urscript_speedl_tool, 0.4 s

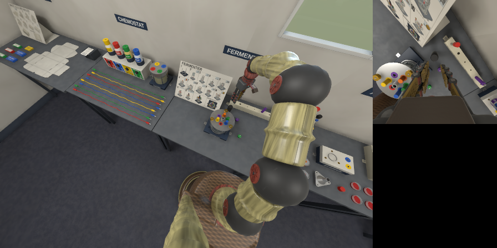R 355 732 555, -1 100 -2, 89 1 45, 34. Base. Camera 1722, 0 90 44, 100 0 0

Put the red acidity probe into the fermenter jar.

speedl(in_tool([0.123, 0.160, 0.038, -0.02, 0.00, 0.06]), a=5)
rq_move(190)
set_base([0.000, 0.000, 0.000])
